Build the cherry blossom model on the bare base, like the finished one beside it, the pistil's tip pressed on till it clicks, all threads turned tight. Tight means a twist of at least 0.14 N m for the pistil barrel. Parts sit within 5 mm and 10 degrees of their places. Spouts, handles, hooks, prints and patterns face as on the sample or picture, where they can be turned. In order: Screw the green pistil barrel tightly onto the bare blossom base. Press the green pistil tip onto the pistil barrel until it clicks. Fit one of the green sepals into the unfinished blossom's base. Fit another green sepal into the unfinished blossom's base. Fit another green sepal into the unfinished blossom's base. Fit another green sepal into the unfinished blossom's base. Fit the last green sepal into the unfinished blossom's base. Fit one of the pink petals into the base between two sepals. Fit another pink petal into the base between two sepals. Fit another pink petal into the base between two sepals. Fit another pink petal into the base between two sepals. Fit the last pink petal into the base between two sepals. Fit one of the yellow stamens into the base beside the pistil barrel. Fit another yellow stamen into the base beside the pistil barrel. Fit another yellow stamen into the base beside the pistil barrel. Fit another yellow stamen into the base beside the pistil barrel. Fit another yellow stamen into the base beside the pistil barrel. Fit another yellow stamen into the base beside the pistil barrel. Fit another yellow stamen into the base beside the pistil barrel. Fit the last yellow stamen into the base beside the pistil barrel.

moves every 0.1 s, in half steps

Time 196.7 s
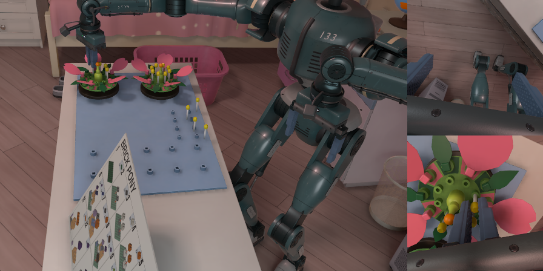C538 R421696586500600502430499571011e489643616 L578655444500600500433499574110e651612435

R500502500500500500505
hold
hold
R500498500
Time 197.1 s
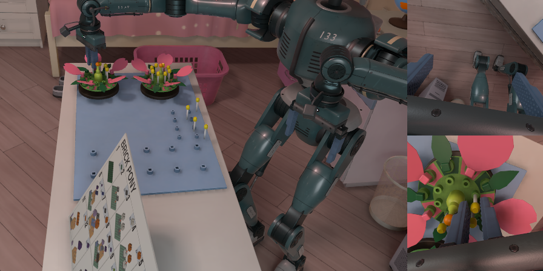C538 R421697586500600502430499571016e489643616 L578655444500600500433499574110e651612435

R500482500
R502462501
R505452497
R512456496500500500505
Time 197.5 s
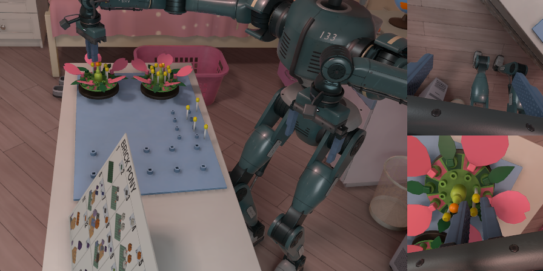C538 R422689586500600502430499571016e489641616 L578655444500600500433499574110e651612435

R535466484
R560474472
R588484458
R609488446
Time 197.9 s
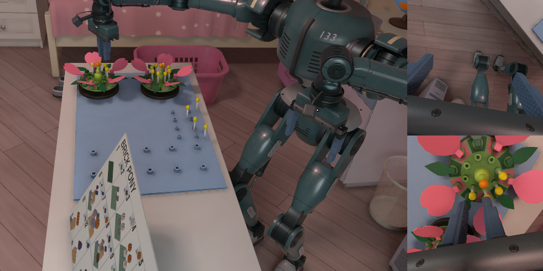C538 R436684579500600502430499571021e492640624 L577655444500600500433499574110e651612435

R621496441
R623498442
R623502442
R623504440499500497500
